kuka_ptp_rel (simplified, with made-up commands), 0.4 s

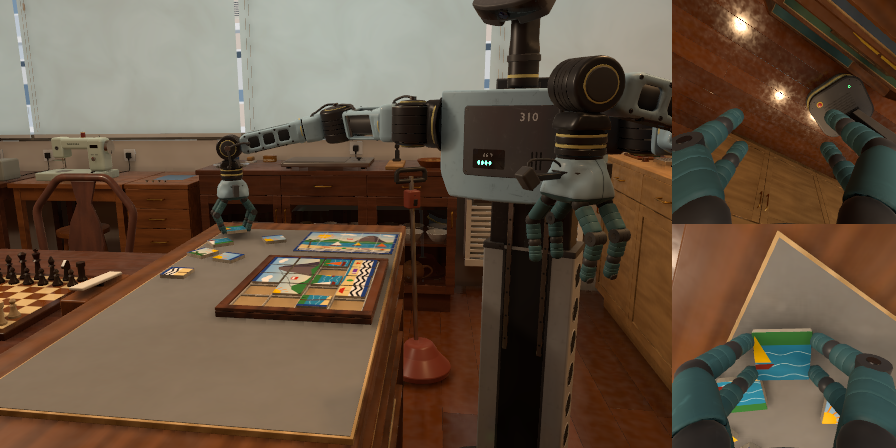R joints 91 116 -104 61 -84 78 -20, 119 -759 39, -1 0 -100, -81 58 1, 50, tips 19 -35 131, 19 32 131, -19 32 131, -19 -34 131. L joints 89 43 -75 92 -90 104 -77, 508 197 181, 0 0 -100, -59 -81 0, 75, tips 19 46 130, 19 -46 131, -19 -46 131, -19 46 131. Torso joints 708. Base. Camera 1269 332 397, -82 -53 -22, -54 84 -2

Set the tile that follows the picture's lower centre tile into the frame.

R: PTP_REL {A1 -2.07, A2 7.09, A3 5.06, A4 25.51, A5 -3.71, A6 1.84, A7 8.00}
R: GRIP(35.6)
L: PTP_REL {A1 0.11, A2 -0.13, A3 0.02, A4 -0.14, A5 0.04, A6 0.12, A7 0.01}
L: GRIP(75.4)
SET_torso({t1 -1.0})
